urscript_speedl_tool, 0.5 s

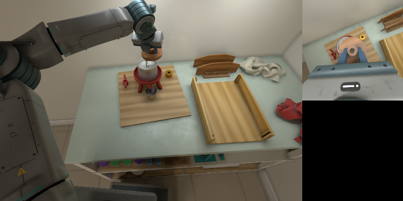R -16 420 555, 12 87 47, 97 -1 -23, 31. Camera 1470, -3 83 56, 100 4 0

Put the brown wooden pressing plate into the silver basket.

speedl(in_tool([0.040, -0.058, 0.023, 0.01, 0.00, 0.01]), a=5)
rq_move(255)
